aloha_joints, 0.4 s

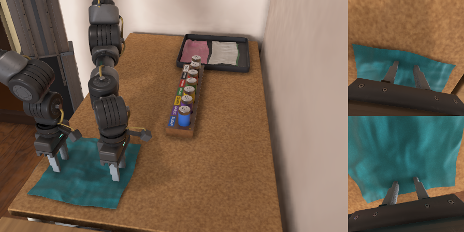R joints 62 -11 -110 45 -62 -10 88, 493 17 13, 0 -1 -100, 87 -49 0, 40. L joints 29 -6 -8 56 13 -85 58, 581 175 13, 0 0 -100, 87 -49 0, 40. Torso joints 905. Base. Camera 1211 133 677, -76 25 -61, 31 95 0
[0.507, -0.109, -0.148, 0.974, 0.233, -1.491, 1.012, 0.36, 1.089, -0.201, -1.912, 0.781, -1.079, -0.174, 1.529, 0.36, 0.905, 0.000, 0.000, 0.000]

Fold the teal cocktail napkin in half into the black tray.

[0.512, -0.111, -0.143, 0.954, 0.230, -1.476, 1.012, 0.33, 1.083, -0.204, -1.917, 0.767, -1.073, -0.169, 1.520, 0.33, 0.905, 0.000, 0.000, 0.000]
